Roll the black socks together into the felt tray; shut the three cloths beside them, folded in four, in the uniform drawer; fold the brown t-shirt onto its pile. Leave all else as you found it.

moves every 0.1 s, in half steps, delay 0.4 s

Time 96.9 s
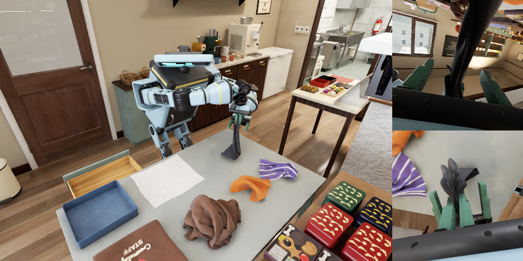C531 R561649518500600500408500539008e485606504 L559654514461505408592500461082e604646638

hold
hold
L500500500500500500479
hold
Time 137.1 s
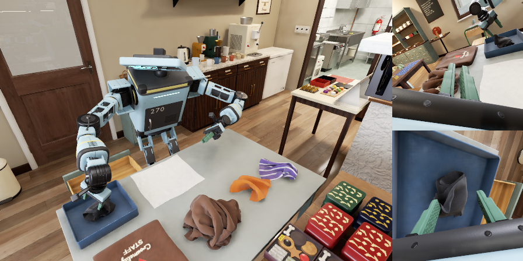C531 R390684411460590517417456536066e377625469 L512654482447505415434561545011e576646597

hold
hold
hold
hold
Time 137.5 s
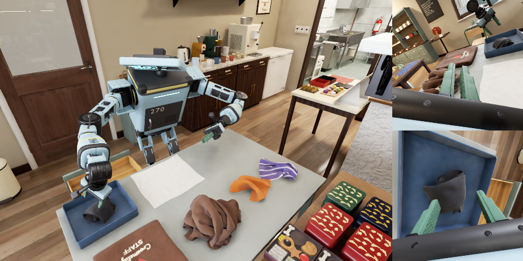C531 R392681410460590517417456536066e379624469 L512654482447505415434561545011e576646597

hold
R516502505498504498496
R533506511496506496492
R547508516495508492500
R555508518493512489497
R563508519493514489500
R571510521491514487496e506498496
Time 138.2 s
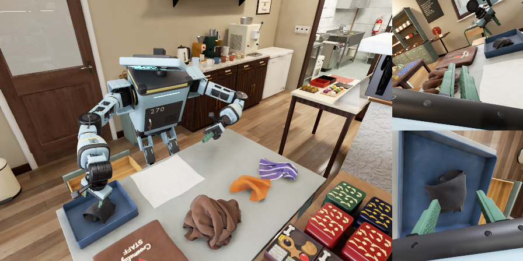C531 R393681410461590517418457537062e379624469 L512654482447505415435561545011e576646597

R576510524491516487500
R578510524491518487496
R582512524491516485500
R582512524489516485497
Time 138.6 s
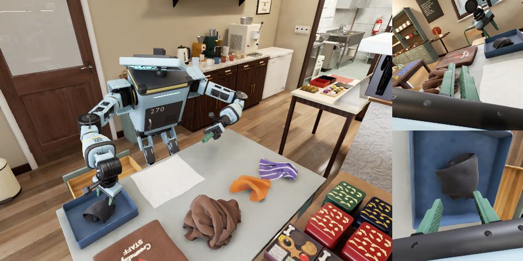C531 R407683414469594515419466547051e379624469 L512654482447505415435561545011e576646597

R580512524489518485500
R578510524491516485496e516502497
R575510522491514487500
R571508521491514487496
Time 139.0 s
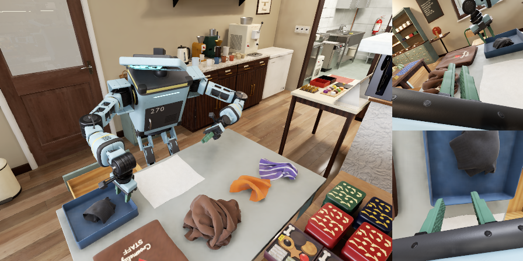C531 R425686420481598511422478559044e382626469 L512654482447505415434561545011e576646597

R563508519493514487500
R555508516495512490497
R543506511495508492500
R531504508496506494500
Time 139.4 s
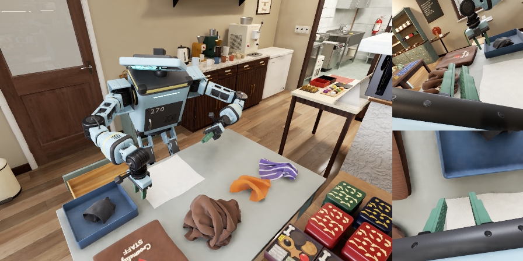C531 R440688424490599505428489568040e384626468 L512654482447505415435561545011e576646597

R518502505498504498500
hold
hold
hold
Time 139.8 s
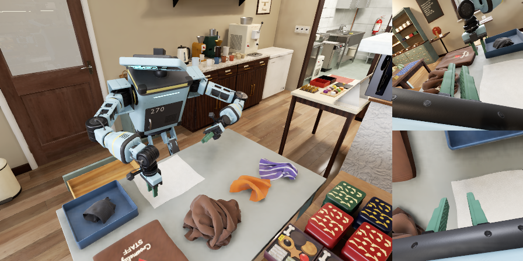C531 R452689428499600501433498575033e388628468 L512654482447505415434561545011e576646597

hold
L496498500500500502500
L492496501502502506500
R500500500 L486496501503504512500
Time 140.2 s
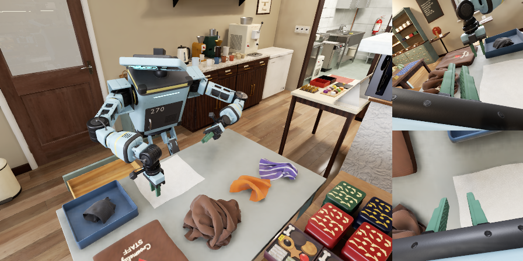C531 R454690428500600500435500576033e389629468 L512654482447505415435561545011e576646597

L480492500505506516500
L474490502506508521500
L470486502506510525500
L466482501508512529500
L464478503510512533500
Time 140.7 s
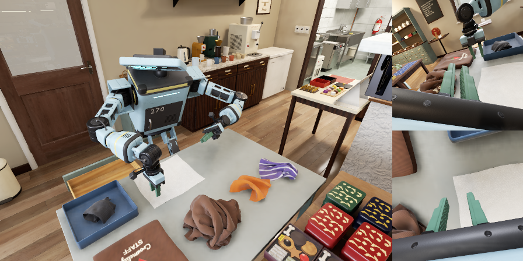C531 R454690428500600500435500576033e389629468 L510653482445503416432557546011e575647597

L460474503511514537500
L458470503513516543500e492504477
L458466503514516547500e490504475
L460462503516516549500
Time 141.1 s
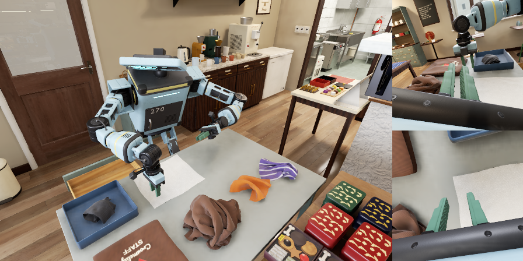C531 R454690428500600500435500576033e389629468 L503650483439496421426539555011e574648593

L462458503518520554500
L464454501520520558500e484506469
L468452498520520560500e482508469
L472452496521522562500e480510468
